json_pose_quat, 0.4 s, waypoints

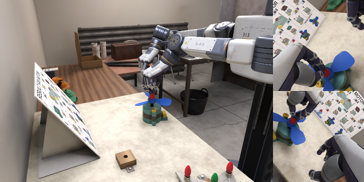R 512 -258 159, 1 0 -100, 94 33 1, 27, tips 15 18 125, 15 76 126, 6 44 74, -10 40 66, -21 39 60. L 572 -112 142, 0 0 -100, -90 43 0, 0, tips 16 -41 123, 23 -52 125, 6 -53 124, -10 -41 61, -21 -40 55. Base. Camera 942 578 462, -36 -85 -38, -92 40 -2
{"right": {"position": [0.512, -0.258, 0.159], "rotation": [0.003, 0.577, 0.817, 0.003], "gripper": 0.027, "thumb": [0.015, 0.018, 0.125], "index": [0.015, 0.076, 0.126], "middle": [0.006, 0.044, 0.074], "ring": [-0.010, 0.040, 0.066], "little": [-0.021, 0.039, 0.060]}, "left": {"position": [0.572, -0.112, 0.142], "rotation": [0.003, 0.534, -0.845, 0.001], "gripper": 0.000, "thumb": [0.016, -0.041, 0.123], "index": [0.023, -0.052, 0.125], "middle": [0.006, -0.053, 0.124], "ring": [-0.010, -0.041, 0.061], "little": [-0.021, -0.040, 0.055]}, "base": [0.000, 0.000, 0.000]}

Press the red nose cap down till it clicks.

{"right": {"position": [0.512, -0.259, 0.160], "index": [0.015, 0.076, 0.125], "little": [-0.021, 0.039, 0.059]}, "left": {"position": [0.559, -0.065, 0.186], "rotation": [0.003, 0.544, -0.839, 0.001], "gripper": 0.063, "thumb": [0.015, -0.006, 0.124], "index": [0.023, -0.087, 0.126], "middle": [0.006, -0.088, 0.125], "ring": [-0.010, -0.041, 0.064], "little": [-0.021, -0.040, 0.058]}}
